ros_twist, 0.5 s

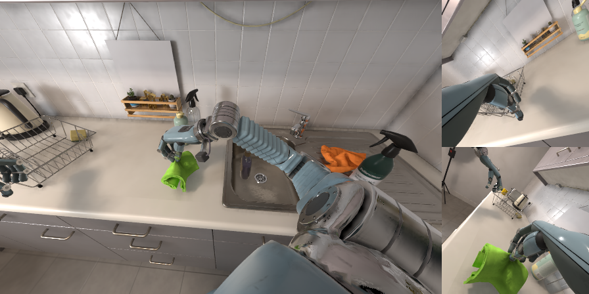R 475 -168 130, 6 3 -100, 89 44 7, 0, tips 16 81 126, 25 94 127, 7 95 128, -11 90 122, -28 93 106. L 669 233 133, 8 -4 -100, -88 47 -9, 27, tips 16 -67 127, 25 -111 127, 6 -111 127, -11 -112 122, -28 -115 106. Camera 104 -55 481, 58 -49 -65, -65 -76 0

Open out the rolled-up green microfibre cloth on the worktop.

right_twist: {linear: {x: 0.078, y: 0.186, z: 0.069}, angular: {x: -0.01, y: 0.07, z: -0.64}}
right_gripper: {position: 0.000}
right_thumb: {thumb_x: 0.000, thumb_y: 0.000, thumb_z: 0.000}
right_index: {index_x: 0.000, index_y: 0.000, index_z: 0.000}
right_middle: {middle_x: 0.000, middle_y: 0.000, middle_z: 0.000}
right_ring: {ring_x: 0.000, ring_y: 0.000, ring_z: 0.000}
right_little: {little_x: 0.000, little_y: 0.000, little_z: 0.000}
left_twist: {linear: {x: 0.000, y: 0.001, z: 0.000}, angular: {x: 0.00, y: 0.00, z: 0.00}}
left_gripper: {position: 0.028}
left_thumb: {thumb_x: 0.000, thumb_y: 0.000, thumb_z: 0.000}
left_index: {index_x: 0.000, index_y: 0.000, index_z: 0.000}
left_middle: {middle_x: 0.000, middle_y: 0.000, middle_z: 0.000}
left_ring: {ring_x: 0.000, ring_y: 0.000, ring_z: 0.000}
left_little: {little_x: 0.000, little_y: 0.000, little_z: 0.000}
